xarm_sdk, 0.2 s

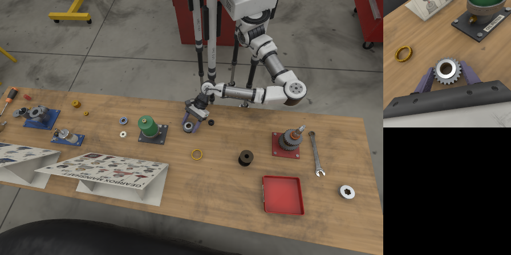R 509 -433 816, 37 -64 -68, -87 -49 -1, 63. Base. Camera 943 -468 1715, -43 5 -90, 32 94 -10
arm.set_servo_cartesian([509.2, -433.4, 815.9, -179.2, -47.5, -61.3])
arm.set_gripper_position(484)
base.move(0.0, 0.0, 0.0)

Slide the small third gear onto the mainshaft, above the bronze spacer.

arm.set_servo_cartesian([509.3, -433.1, 815.9, -179.2, -47.5, -61.3])
arm.set_gripper_position(407)
